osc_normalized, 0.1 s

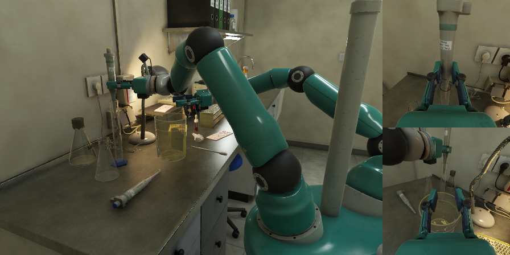R 587 267 1130, 5 100 -5, 99 -4 15, 40. L 586 506 1210, 50 87 0, 87 -50 0, 22. Camera -384 580 1343, 89 -34 -30, -36 -93 -1

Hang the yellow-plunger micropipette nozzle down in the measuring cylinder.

[0.026, -0.081, 0.052, 0.000, 0.000, 0.000, 0.17, 0.001, 0.000, -0.004, 0.000, 0.000, 0.000, 1.00]
